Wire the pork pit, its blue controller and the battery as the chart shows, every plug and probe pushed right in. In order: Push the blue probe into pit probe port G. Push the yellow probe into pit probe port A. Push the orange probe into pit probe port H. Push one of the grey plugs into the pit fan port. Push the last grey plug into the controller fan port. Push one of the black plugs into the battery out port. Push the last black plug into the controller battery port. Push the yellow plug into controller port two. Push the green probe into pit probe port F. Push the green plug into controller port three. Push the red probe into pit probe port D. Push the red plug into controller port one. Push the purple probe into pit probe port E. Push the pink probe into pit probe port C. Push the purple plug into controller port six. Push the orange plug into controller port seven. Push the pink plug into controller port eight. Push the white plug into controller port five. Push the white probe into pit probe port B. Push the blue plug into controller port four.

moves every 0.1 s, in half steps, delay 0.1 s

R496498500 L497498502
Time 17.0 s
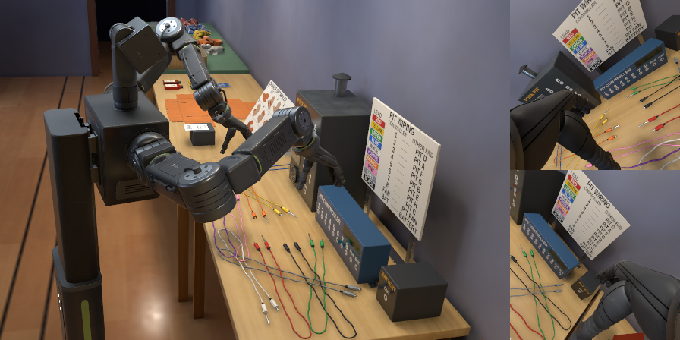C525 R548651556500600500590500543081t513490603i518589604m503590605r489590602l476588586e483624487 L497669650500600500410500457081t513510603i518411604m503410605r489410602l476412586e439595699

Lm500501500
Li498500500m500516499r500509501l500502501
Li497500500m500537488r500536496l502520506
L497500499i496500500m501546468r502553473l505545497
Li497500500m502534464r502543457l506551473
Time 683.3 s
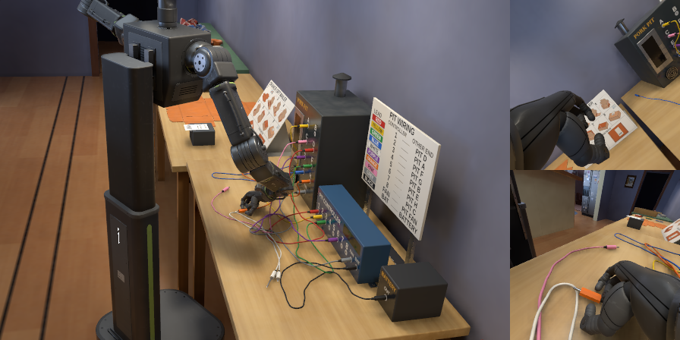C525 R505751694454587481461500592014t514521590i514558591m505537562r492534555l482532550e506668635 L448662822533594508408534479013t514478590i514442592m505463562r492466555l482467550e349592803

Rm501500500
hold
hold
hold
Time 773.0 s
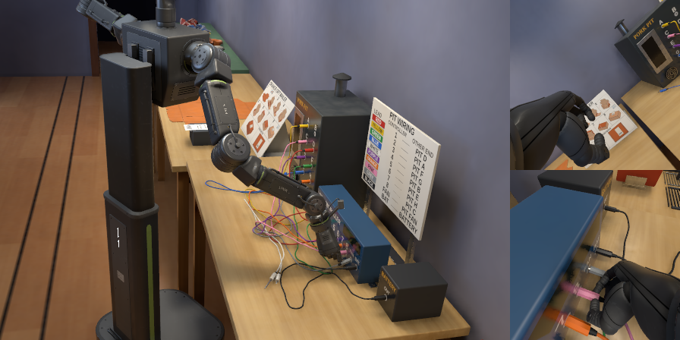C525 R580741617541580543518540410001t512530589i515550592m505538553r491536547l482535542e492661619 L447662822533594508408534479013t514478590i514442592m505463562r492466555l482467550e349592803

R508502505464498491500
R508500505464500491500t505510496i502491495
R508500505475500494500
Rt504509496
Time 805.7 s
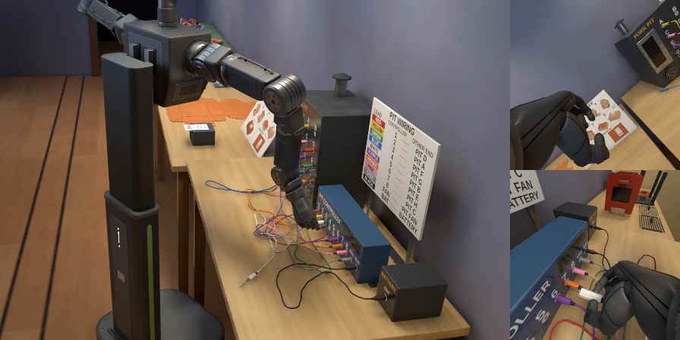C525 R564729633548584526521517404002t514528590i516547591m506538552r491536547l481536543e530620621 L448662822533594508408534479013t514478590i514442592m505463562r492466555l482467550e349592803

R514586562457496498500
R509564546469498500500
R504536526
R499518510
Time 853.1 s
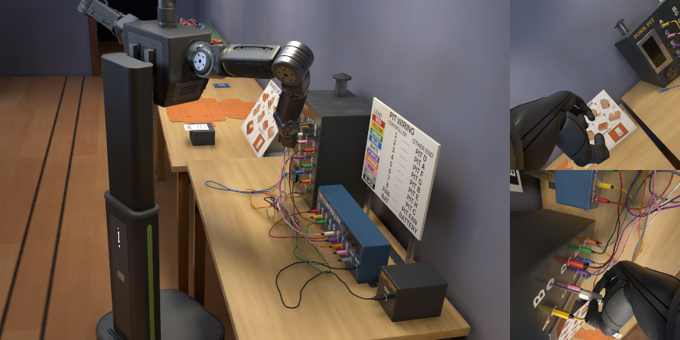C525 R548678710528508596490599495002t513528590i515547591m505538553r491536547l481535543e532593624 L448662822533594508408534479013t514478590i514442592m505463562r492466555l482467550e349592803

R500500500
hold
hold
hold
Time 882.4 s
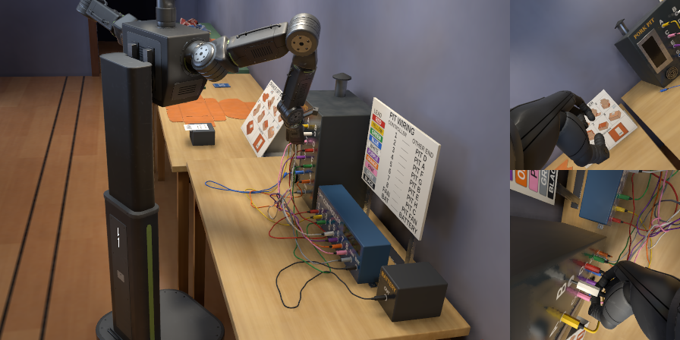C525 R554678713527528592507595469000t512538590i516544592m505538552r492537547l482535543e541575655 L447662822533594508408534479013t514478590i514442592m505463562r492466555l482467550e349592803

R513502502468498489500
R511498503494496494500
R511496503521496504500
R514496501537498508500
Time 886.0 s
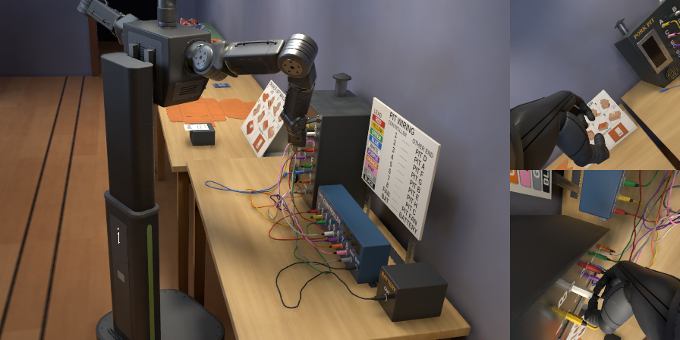C525 R555678711525509596502599490000t514530590i515548591m505536560r491534554l482533549e535590630 L448662822533594508408534479013t514478590i514442592m505463562r492466555l482467550e349592803

Rm500500497l501500498
Rt501505498i501496498m500500497r500500498l501500498
Rt501504498r500500498
Rm500500497r500500498l500500498
Rr500500498l500500498
Rm500500498r500500498
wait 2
R503498498492500498500t501507497i501494497m500501499r500501499l500501499
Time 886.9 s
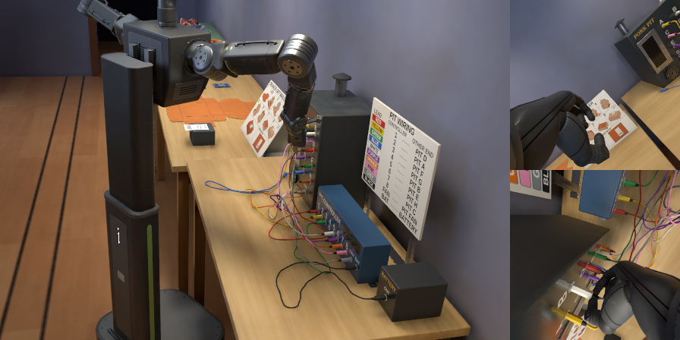C525 R555678711525509596502599490000t514530590i516548592m505537555r492534550l482533545e535590630 L448662822533594508408534479013t514478590i514442592m505463562r492466555l482467550e349591803

R509498499478500495500t501508496i501493496m500501498
R514498501463500492500t502510495i502491495r500501498
R518498503454500490500t502511494i502489494l500501499
R518498506t503513493i502487492r500501499
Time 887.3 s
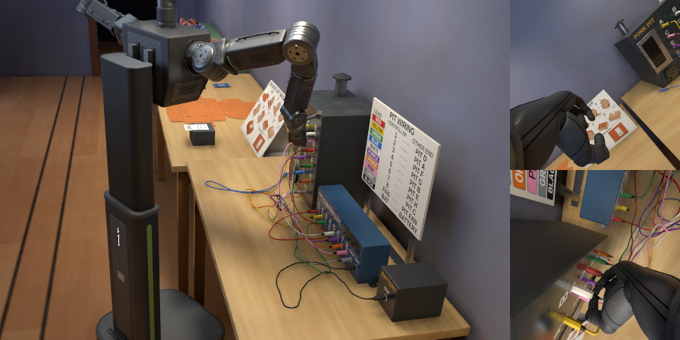C525 R556678711526524594505596474000t513530591i518548592m505538553r492535548l482534544e539578645 L447662822533594508408534479013t514478590i514442592m505463562r492466555l482467550e349592803

R516500504496500498500t503515491i500485490r500501499
R514500501525500503500t504516490i500484489
R515498498542500507500t505516491m500500499
R517498497549500508500
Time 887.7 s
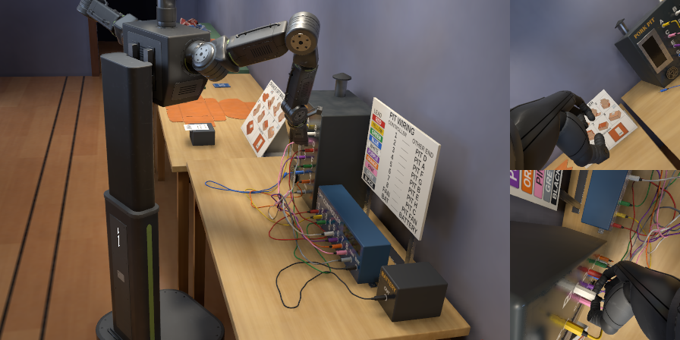C525 R557678712526520595504597478000t510531590i516548591m505538553r492536548l482535543e539582640 L447662822533594507408534479013t514478590i514442592m505463562r492466555l482467550e349592803

R516498500549500508500
R515498505548498506500
R512500509545498505500t508516489i504482488
R512500509538496505500
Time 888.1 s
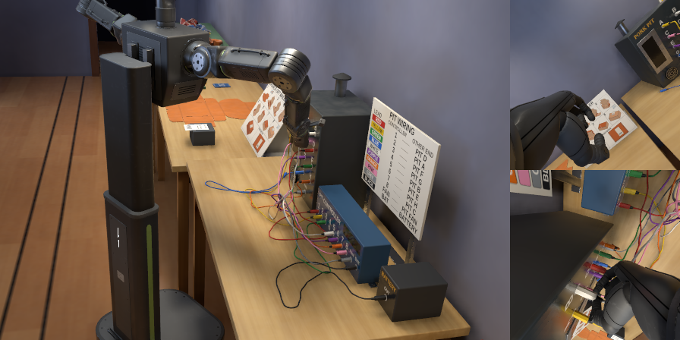C525 R557677711526496597500600505000t508532590i515549592m505538552r492536547l482535543e530602620 L447662822533594507408534479013t514478590i514442592m505463562r492466555l482467550e349591803

hold
hold
hold
hold
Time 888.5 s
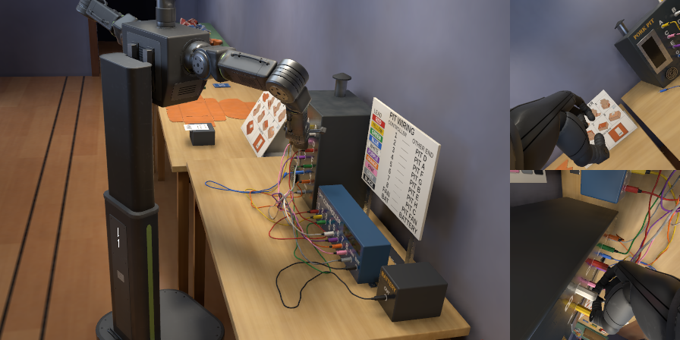C525 R557677712525487596498599514000t508532590i515549591m505538552r492536547l482535543e530605619 L447662822533594508408534479013t514478590i514442592m505463562r492466555l482467550e349591803

R512496504502500499500
hold
hold
R508500502500500500500t508516491i504483490
R509498504502500499500t507510494i502488493m500500502r500500501l500500501
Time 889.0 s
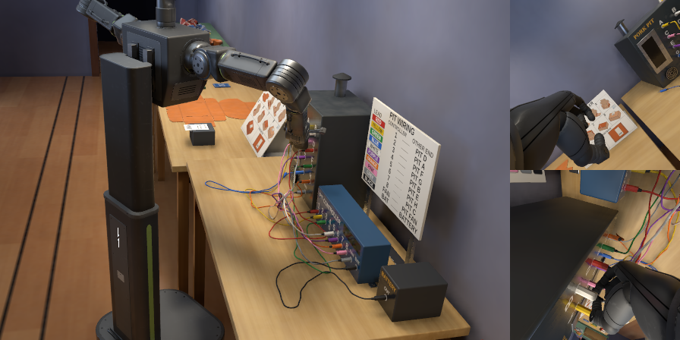C525 R557677712525486596497599515000t508532590i515549591m505538552r492536547l482535543e530605619 L447662822533594508408534479013t514478590i514442592m505463562r492466555l482467550e349591803

Rt505500499i500498498m500500505r500497503l500499503
R509496504t504493500i499506500m500499508r500499504l500499504
R508498502t504491501i497507500m500499507r500499504l500499503
R503498501t505492502i498506501r500500504
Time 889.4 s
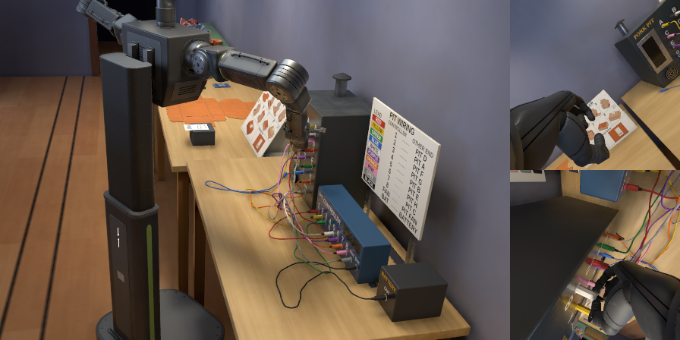C525 R558676712525486596498599515004t511528589i515552591m505537559r492534551l482534546e530605619 L447662822533594508408534479013t514478590i514442592m505463562r492466555l482467550e349592803

Rt503496501m500500502r499500504l500500501
Rt501499500i500500501m500500502r499500506l501499503
Rt500501500i500499500r499501505
Rr500501504l500500501
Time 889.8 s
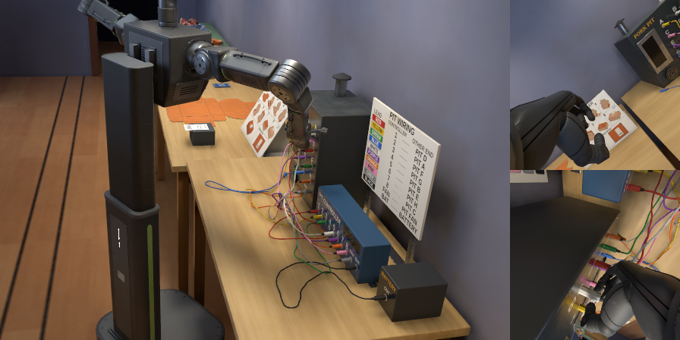C525 R558676712525486596498599515011t515523591i514556592m505536562r491533556l482533549e530605619 L448662822533594508408534479013t514478590i514442592m505463562r492466555l482467550e349592803

Rl500500501
hold
R498500497498498497500 L502500499502500499500
R497498490497494490500 L509500499502498496500
R495498477494486478500r500501500 L524504493502498492500
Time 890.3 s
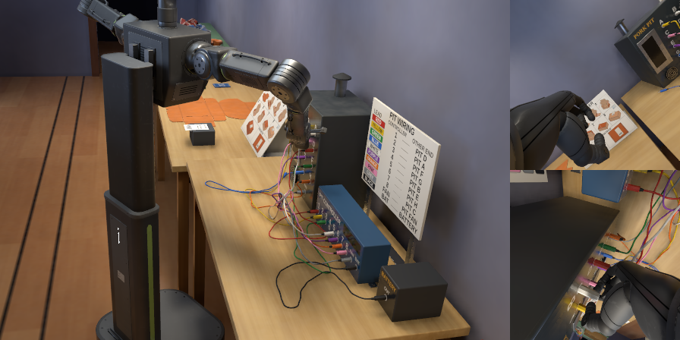C525 R558676712524486596498599515010t514523591i514556592m505536563r492534558l482533550e530604619 L448662822533594508408534479013t514478590i514442592m505463562r492466555l482467550e349593803

R493496462490478464500 L541510482501500490500
R493492453486472454500r500500499 L547514474501500490500
R493490450484468447500r500500499 L542514472500502493500
R493488453483466445500t500499500i500501500r500500498 L530510477500502496500
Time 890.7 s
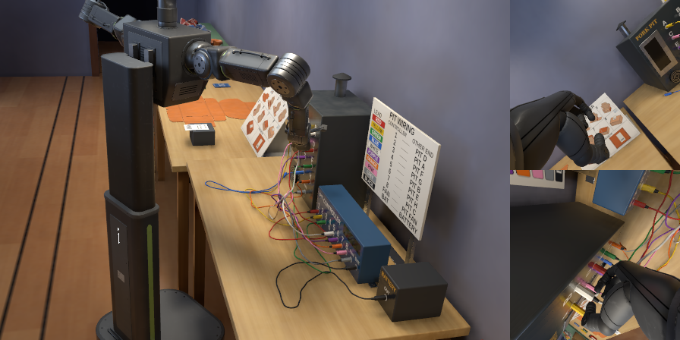C525 R557676706510489599516598510010t514524591i514556592m505536563r492534558l482533551e529598620 L454664820538592509410539479013t514478590i514442592m505463562r492466555l482467550e350602806

R493486458482464443500 L515506486
R493482462482464443500t500498500i500502500 L505502492499500498500
R495478468484464442500
R495472473484464442500
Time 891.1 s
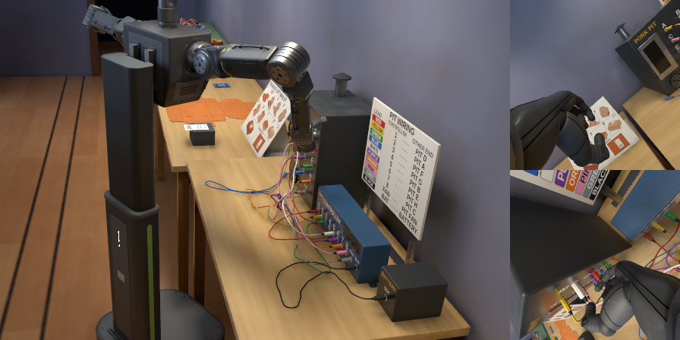C525 R555674699488499599545589506012t514522591i514557592m505536563r492534556l482533551e528591620 L458665817539592508411540479013t514478590i514442592m505463562r492466555l482467550e351605807

R497468476484464442500
R497464480483464440500
R499462482484464442500
R500458484484464442500
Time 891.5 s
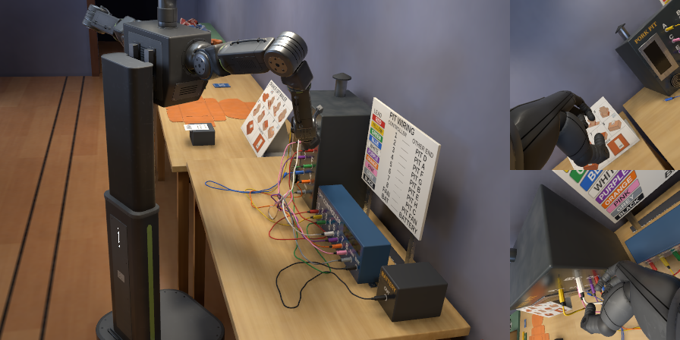C525 R555669695470516594571570510013t514522591i514558592m505536563r492534556l482533551e525584620 L458665817539592508411540479013t514478590i514442592m505463562r492466555l482467550e351605807

R501454486484464442500
R501452486484464442500
R501450486484464442500
R501450486484466442500
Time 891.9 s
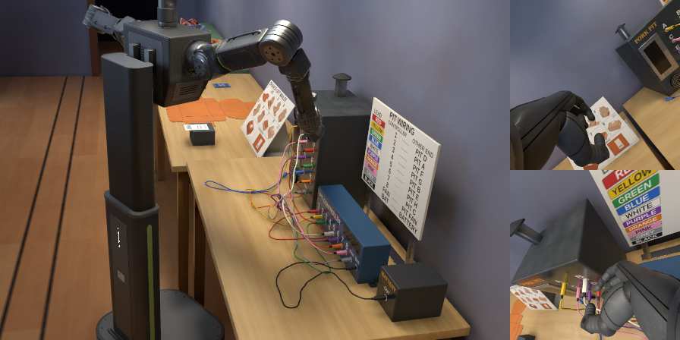C525 R555663693460537584587545521013t514522591i514558592m505536563r492534556l482533551e520576620 L458665817539592508411540479013t514478590i514442592m505463562r492466555l482467550e351605807

R500450484484466442500
R501452483484464442500
R500452481484464442500
R500454481484464442500
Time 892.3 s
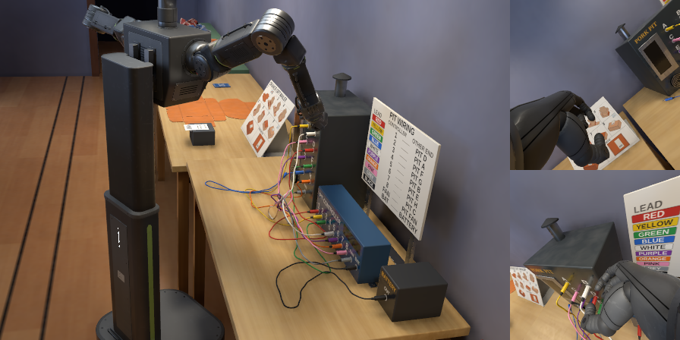C525 R555655690461558571592518536013t514522591i514558592m505536563r492534556l482533551e514570619 L458665817539592508411540479013t514478590i514442592m505463562r492466555l482467550e351605807

R499456482482464443500
R497458480482464443500
R495460480482464443500
R494464478482464443500
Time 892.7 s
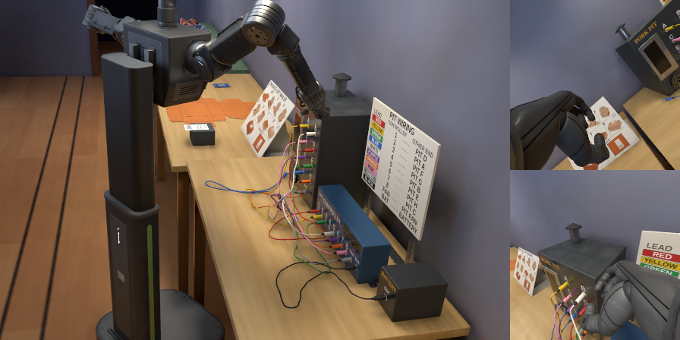C525 R556649687470576557584493554013t514522591i514558592m505536563r492534556l482533551e507565618 L458665817539592508411540479013t514478590i514442592m505463562r492466555l482467550e351605807

R490468476482464443500
R489474474482464443500e457484491
R488478472482464443500e457486491
R488484472480464444500e462486495
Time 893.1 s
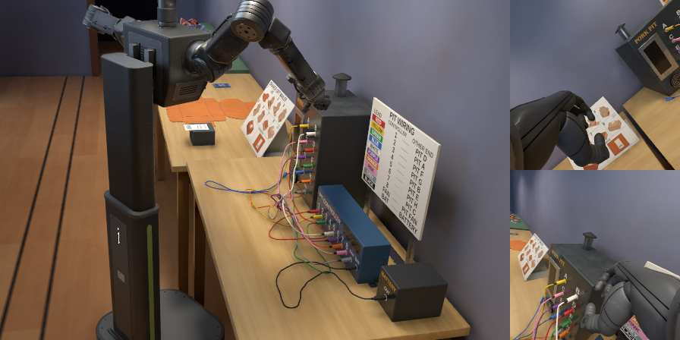C525 R555644682487589544565475571013t514522591i514558592m505536563r492534556l482533551e500563616 L458665817539592508411540479013t514478590i514442592m505463562r492466555l482467550e351605807

R489488470481466446500e463490492
R491494470483470452500e471492494
R492498475487478463500e479494496
R494500483493486476500e487496498
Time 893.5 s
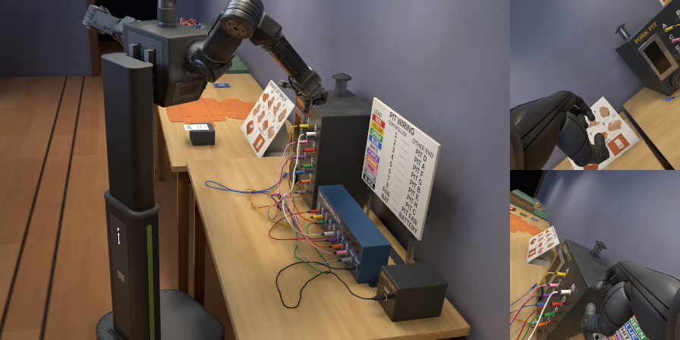C525 R554643677508594534542466584013t514522591i514558592m505536563r492534556l482533551e494561615 L457665817539592508411540479013t514478590i514442592m505463562r492466555l482467550e351605807

R497500490495492489500e494498501
Re498500501
hold
hold
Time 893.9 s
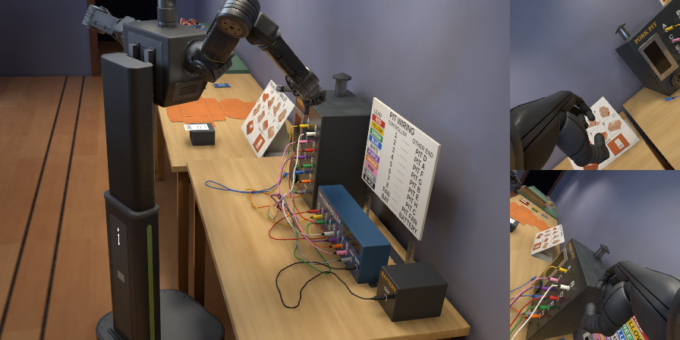C525 R554643676513594532535466587013t514522591i514558592m505536563r492534556l482533551e493561615 L457665817539592508411540479013t514478590i514442592m505463562r492466555l482467550e351605807

hold
hold
hold
R498500501 L499500498
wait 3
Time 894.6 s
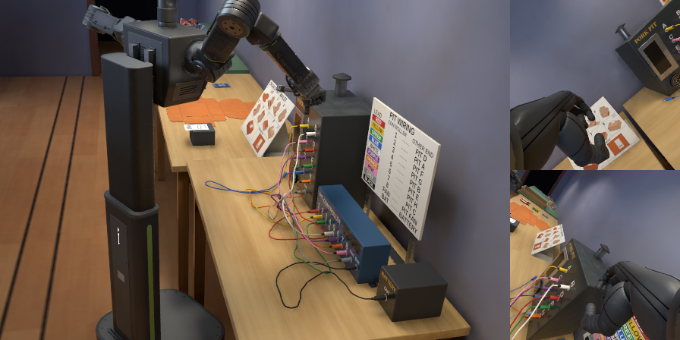C525 R554643676513594531535466587013t514522591i514558592m505536563r492534556l482533551e494561615 L458665817539592508411540479013t514478590i514442592m505463562r492466555l482467550e351605807

hold
R499502498 L499502498
R499510498e500510500 L499510498e500510500
R499522498e500522500 L499522498e500524500
R499536498e498536501 L499536498e500538500
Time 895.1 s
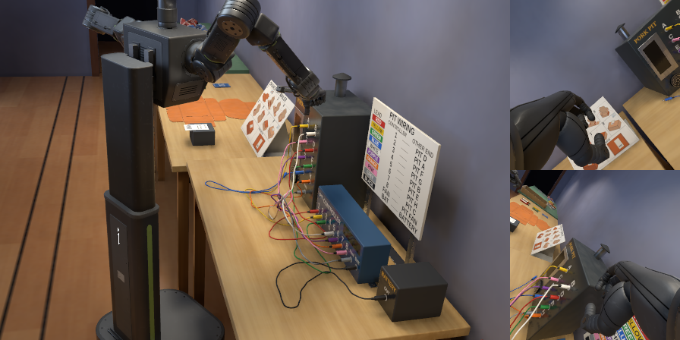C525 R554644676513594531535466587013t514522591i514558592m505536563r492534556l482533551e494563615 L458667817539592508411540479013t514478590i514442592m505463562r492466555l482467550e351606807

R497548499e500548500 L499548498e500550500
R497562499e504560495 L499562498e501558502
R497564499e504562495 L499564498e501560502
R499560498e503560498 L499560498e501558502
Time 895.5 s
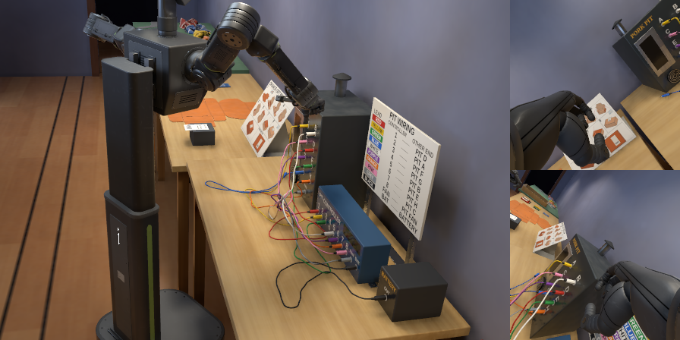C525 R554654676513594532535466587013t514522591i514558592m505536563r492534556l482533551e494572614 L458676817539592508411540479013t514478590i514442592m505463562r492466555l482467550e351615807

R499554498e500556500 L499556498e500556500
R499554498e500554500 L499554498e500554500
R499554498e502554499 L497554499e500554500
R499552498e502552499 L497552499e500552500
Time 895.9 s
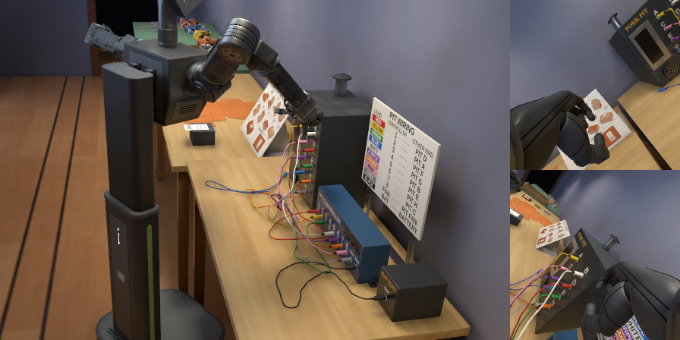C525 R554663676513594531535466587013t514522591i514558592m505536563r492534556l482533551e494581614 L458685817539592508411540479013t514478590i514442592m505463562r492466555l482467550e352624807

R500550500e500550500 L499550498e500550500
R500550500e500552500 L499550498e500552500
R500550500e498552501 L499550498e500552500
R499550498e498552501 L497550499e500552500
